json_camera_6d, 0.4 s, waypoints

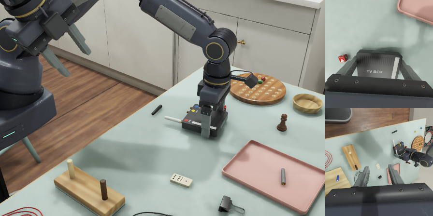R -166 -92 696, 36 57 74, 61 -74 28, 48. L 137 37 1007, 0 83 55, -45 49 -75, 99. Camera 606, 0 -83 -55
{"right": {"position": [-0.166, -0.092, 0.696], "rotation": [-0.704, -0.351, 0.618, 0.613, -0.740, 0.278], "gripper": 0.048}, "left": {"position": [0.137, 0.037, 1.007], "rotation": [0.894, 0.247, -0.373, -0.447, 0.493, -0.746], "gripper": 0.099}}

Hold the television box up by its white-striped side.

{"right": {"position": [-0.139, -0.067, 0.711], "rotation": [-0.708, -0.333, 0.622, 0.545, -0.818, 0.182], "gripper": 0.048}, "left": {"position": [0.114, 0.007, 0.952], "rotation": [0.868, 0.273, -0.416, -0.495, 0.391, -0.776], "gripper": 0.090}}
